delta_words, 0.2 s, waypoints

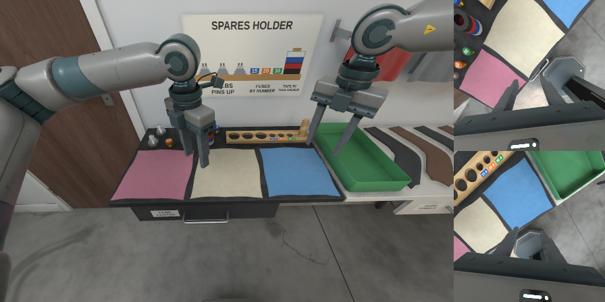R 261 307 362, 1 100 0, 73 -1 -68, 60. L -88 349 358, 0 100 -1, 73 0 -68, 60. Base. Head 0 42. Camera 1325, 0 67 74, 100 0 0

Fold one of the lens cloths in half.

R left 30 down 20 away 10 cw 9 L down 10 away 15 cw 9 close 1 B500500500
